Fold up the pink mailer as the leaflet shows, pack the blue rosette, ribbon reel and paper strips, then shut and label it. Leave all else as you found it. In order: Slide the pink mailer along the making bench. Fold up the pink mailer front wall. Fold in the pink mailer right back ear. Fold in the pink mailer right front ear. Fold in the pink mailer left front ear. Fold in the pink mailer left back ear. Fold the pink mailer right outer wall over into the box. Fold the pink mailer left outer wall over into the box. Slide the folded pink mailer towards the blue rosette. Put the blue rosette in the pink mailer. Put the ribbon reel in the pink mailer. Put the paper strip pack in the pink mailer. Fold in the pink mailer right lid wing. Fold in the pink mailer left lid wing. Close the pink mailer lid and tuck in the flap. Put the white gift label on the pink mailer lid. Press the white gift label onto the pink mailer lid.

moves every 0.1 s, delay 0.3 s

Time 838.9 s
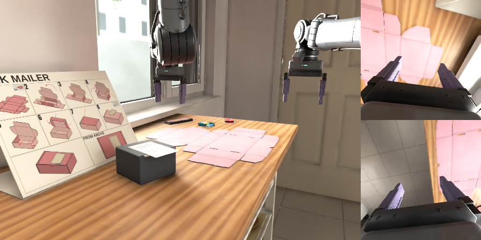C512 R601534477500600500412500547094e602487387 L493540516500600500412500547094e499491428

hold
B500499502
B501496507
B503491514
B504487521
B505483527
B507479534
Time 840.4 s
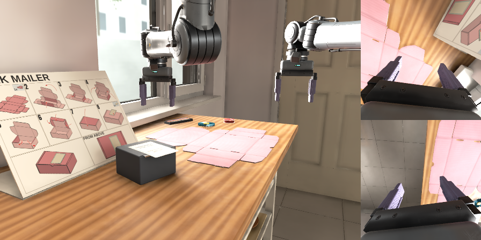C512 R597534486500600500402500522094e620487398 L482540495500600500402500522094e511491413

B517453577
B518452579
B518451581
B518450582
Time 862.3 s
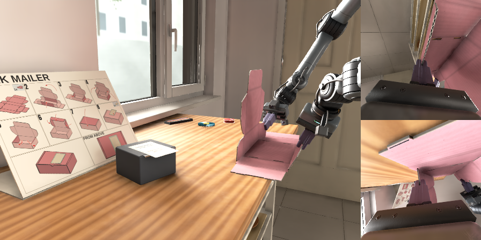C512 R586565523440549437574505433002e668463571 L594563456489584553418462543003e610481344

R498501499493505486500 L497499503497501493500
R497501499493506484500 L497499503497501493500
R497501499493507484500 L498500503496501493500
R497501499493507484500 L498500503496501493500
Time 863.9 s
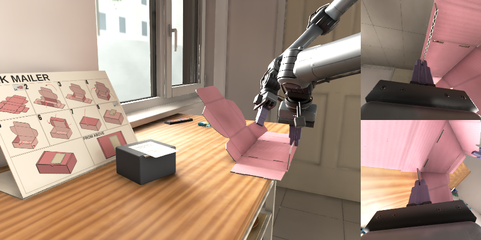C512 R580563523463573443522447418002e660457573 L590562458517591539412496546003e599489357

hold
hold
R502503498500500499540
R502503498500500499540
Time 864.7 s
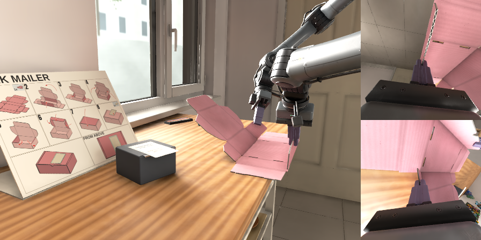C512 R578562523473579445506444417002e653457572 L589562458519591537411500546003e597490360

hold
L500501500499500499500
hold
hold
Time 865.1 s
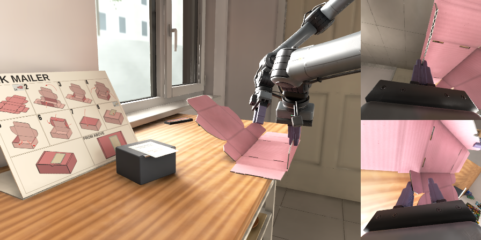C512 R579563523473579445506444417042e653457572 L590562459520591537412500547003e597490360

hold
hold
R505492488
R508484476
R503486469500500499500
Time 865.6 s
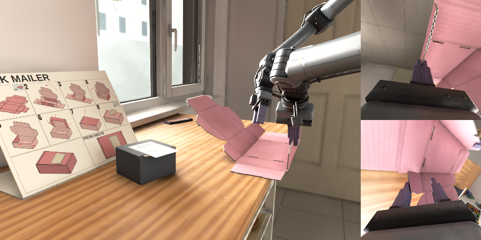C512 R579563523473579445506444417050e653457572 L590562459520591537412500547003e597490361

R494492468
R486499468e483507490
R481508472e477510485
R477516481e476513481
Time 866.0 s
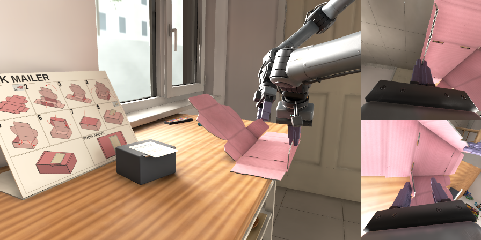C512 R580558513474579445505444417050e655456573 L590562459520591537412500547003e597490360

R478520488e478514480
R487514494e486508487
R498502497
R514484496501499501500
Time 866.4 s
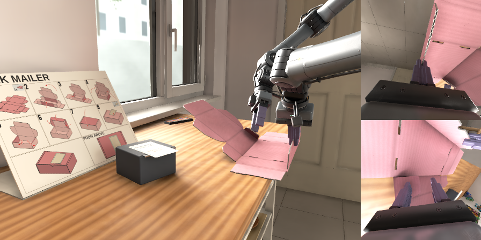C512 R572562502474579445505444417050e646461566 L590562459520591537412500547003e597490361

R527471491502497501500
R536470492505492502500
R538477494507487503500
R535486498508485503500e509483513
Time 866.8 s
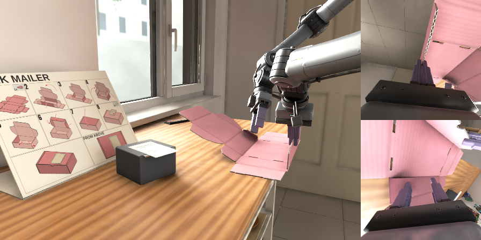C512 R574560500474579445507445417050e645462565 L589562458520591537412500547003e597490360

R530493501508485503500
R526498504509484503500
R525500504509484503500
R523500505509485503500
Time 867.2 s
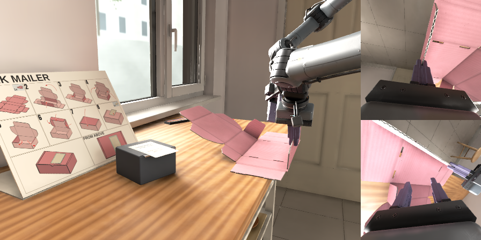C512 R589551498480584450525455414050e653454573 L590562459520591537412500547003e597490360

R524501505509485503500
R524501505509485503500
R523500505508485503500
R523500505508485503500
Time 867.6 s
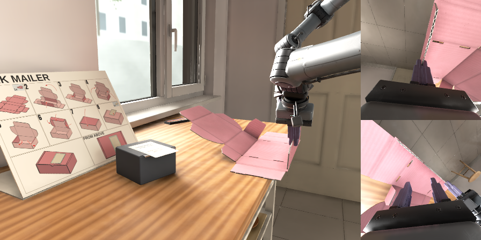C512 R600551500487590458547469417050e654450576 L590562459520591537412500547003e597490360

R523501505509485503500e499494503
R523501505509485503500
R523501505509485503500
R524505505509485503500
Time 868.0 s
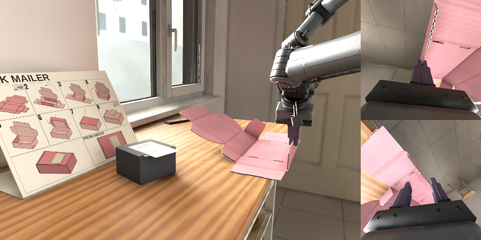C512 R611551502491594468567482428050e656448577 L590562459520591537412500547003e597490360

R524512504508485503500
R521526503507488502500
R515537503506491502500
R496526505503495501500e491510492
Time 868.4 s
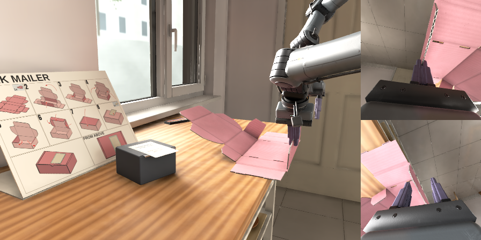C512 R621553504492597479582494443050e657447578 L590562459520591537412500547003e597490360

R476508507501498501500
R465500502
R466499491
R471499480
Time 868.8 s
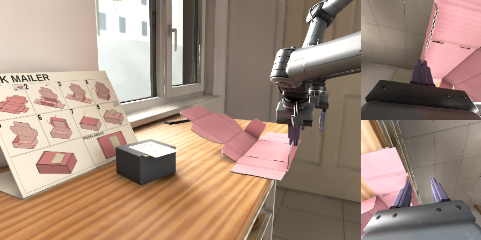C512 R623564506492599485588500453050e656452575 L590562458520591537412500547003e597490361

R477500473
R485500469e473510480
R491499468
R495499479500500500500
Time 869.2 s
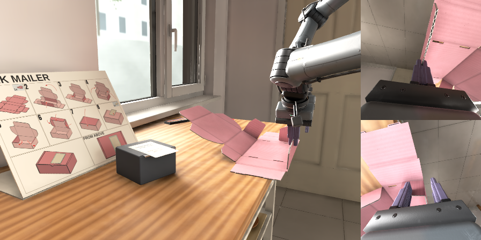C512 R609564501492599485589500453050e646454571 L589562459520591537411500547003e597490360

R499500493
hold
hold
hold
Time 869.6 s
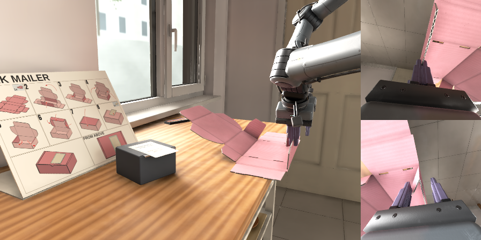C512 R606564491492599485588500453050e637458563 L589562458520591537412500547003e597490360

hold
R501500500500500500460
R501500500500500500460
R500500500500500500460
hold
R500500500500500500461
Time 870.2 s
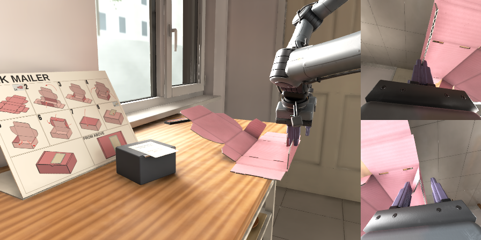C512 R606564491492599485588500453050e637458563 L590562459520591537412500547003e597490361

hold
hold
hold
hold
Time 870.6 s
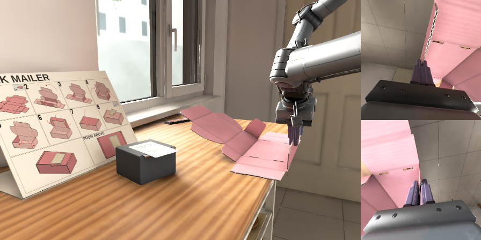C512 R606564491491598485588500453010e637458563 L590562459520591537412500547003e597490361

hold
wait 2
L500501500500500501538
hold
hold
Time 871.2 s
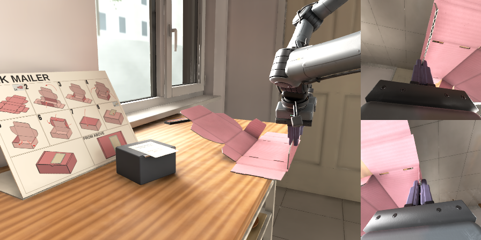C512 R606564491491598485588501453008e637458563 L590562459520591537412501547003e597490361

hold
hold
hold
hold
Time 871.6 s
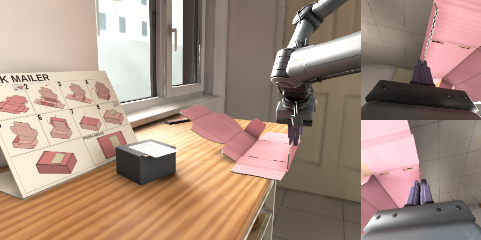C512 R606564491491598485588501453008e637458563 L590562459520591537412500547003e597490360

hold
L495500492497500502500
L485502478491500505500
L478503468486500507500
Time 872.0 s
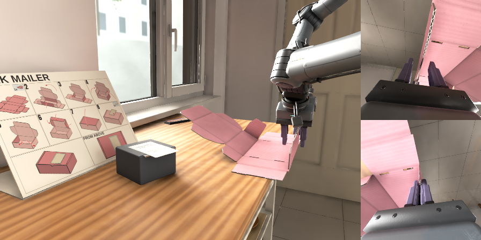C512 R606564491491598485588501453008e637458563 L590562459519591537412500547041e597490360

L476503466485500507500
L473503472488500506500
L468502482
L470500501498500501500
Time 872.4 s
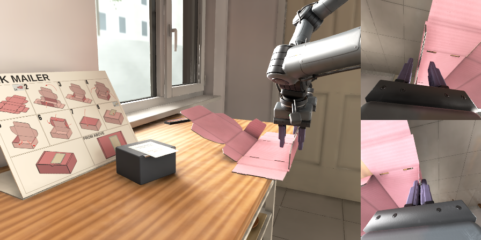C512 R606564491491598485588501453008e637458563 L584563450514596526412500547041e594488359

R501501500 L477500520
L491500535
L506500539
L519500531
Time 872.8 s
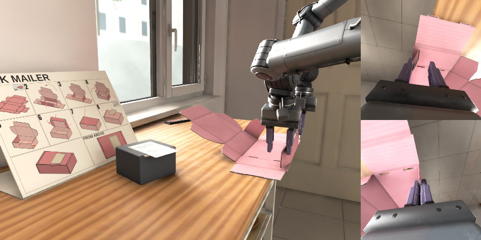C512 R605564491491598485588501452008e637458563 L571564443508599515412500547041e587487361

L532500517
L529500507
L515500502
L498491501502498500500
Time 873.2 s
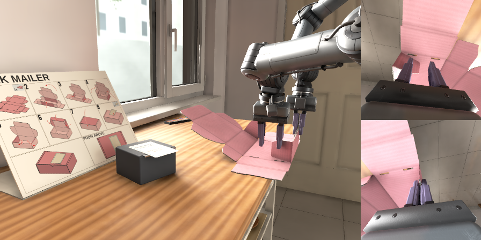C512 R606564491491598485588501453008e637458563 L572564458508599515412500547041e586492375

L486477501504494501500e491496496
L480473499506490501500e488492488
L478482497508487501500e497491476
L480490494509486502500
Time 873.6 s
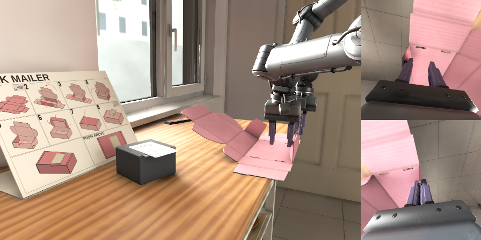C512 R606564491491598485588501453008e637458563 L579562460508598516411499546041e589493375

L481493492509485503500
L480493493510485503500
L480493493510485502500
L479494492509484500500
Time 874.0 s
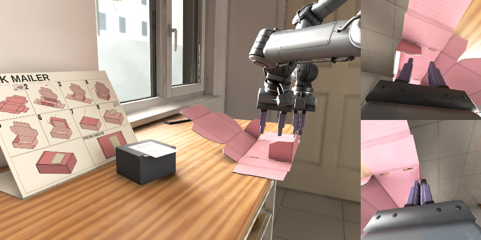C512 R606564491491598485588501453008e637458563 L570554458501596528404493528041e587489366

L479496492507484497500
L480500494505486493500
L481504496502489488500
L483507496500490485500
